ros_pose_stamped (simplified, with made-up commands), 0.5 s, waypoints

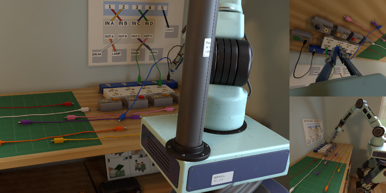R 593 -178 167, 38 31 -87, -63 78 1, 12. Base. Camera -597 453 501, 87 -37 -34, -37 -93 6
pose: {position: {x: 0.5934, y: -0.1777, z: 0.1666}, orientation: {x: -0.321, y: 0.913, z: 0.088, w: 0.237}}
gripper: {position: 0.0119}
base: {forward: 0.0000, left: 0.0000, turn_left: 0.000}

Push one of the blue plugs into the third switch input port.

pose: {position: {x: 0.6782, y: -0.1339, z: 0.1203}, orientation: {x: -0.247, y: 0.904, z: 0.094, w: 0.337}}
gripper: {position: 0.0000}
base: {forward: 0.0001, left: 0.0000, turn_left: 0.000}
